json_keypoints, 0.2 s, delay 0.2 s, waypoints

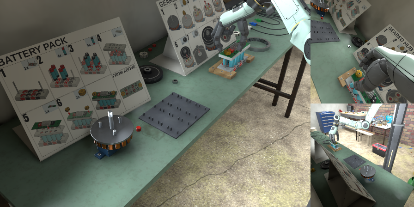R 562 277 115, 0 0 -100, 5 100 0, 52, tips 20 14 149, 31 86 150, 8 86 150, -13 48 80. Base. Camera -537 393 642, 79 12 -60, 14 -99 -1
{"arm": {"points": [561.6, 276.9, 235.1, 559.7, 241.1, 115.0, 563.6, 313.4, 115.2], "thumb": [19.5, 14.4, 148.7], "index": [30.6, 86.0, 150.1], "middle": [7.9, 85.6, 149.7], "ring": [-13.2, 48.0, 79.9]}, "base": [0.0, 0.0, 0.000]}

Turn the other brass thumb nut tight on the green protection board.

{"arm": {"points": [561.5, 277.1, 231.0, 564.2, 248.6, 110.9, 559.1, 306.2, 111.0], "thumb": [19.6, 22.3, 148.7], "index": [30.6, 80.7, 150.1], "middle": [7.9, 82.5, 149.7], "ring": [-13.2, 47.9, 79.9]}}
